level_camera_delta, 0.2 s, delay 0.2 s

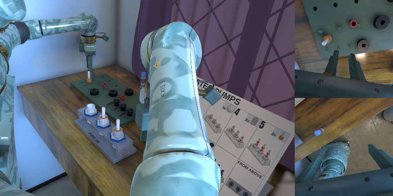R 46 331 359, 0 100 0, 39 0 -92, 110. L -240 484 1108, 0 100 -2, 34 -2 -94, 24. Base. Camera 614, 4 50 87, 100 -8 0

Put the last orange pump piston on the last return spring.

R500500500 L483521552502499500500 B500500500
